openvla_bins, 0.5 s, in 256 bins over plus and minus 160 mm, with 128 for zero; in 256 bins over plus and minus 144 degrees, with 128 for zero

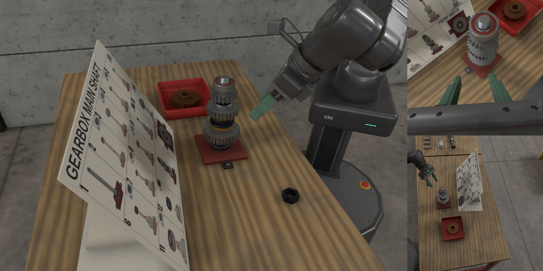R 118 -59 681, -49 51 71, 45 -54 71, 50. Base. Camera 537, 2 -79 -61

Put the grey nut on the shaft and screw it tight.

160 193 119 120 138 116 116 128 128 128
